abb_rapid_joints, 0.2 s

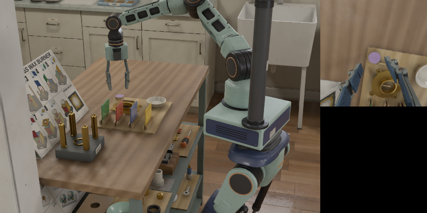R joints 34 62 60 75 -53 73 74, 629 -22 83, -1 1 -100, -73 -69 0, 60. Torso joints 399. Base. Camera -626 1504 882, 51 -75 -42, -83 -56 -1
MoveAbsJ [34.0,61.9,60.3,74.9,-52.8,72.8,74.1], vmax, fine, tool0;
g_MoveTo 60.0;
Set_torso [399.5];
Set_base [0.0,0.0,0.0];

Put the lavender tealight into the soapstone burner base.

MoveAbsJ [34.1,62.1,60.1,75.6,-53.4,71.7,74.5], vmax, fine, tool0;
Set_base [0.0,-0.2,0.0];
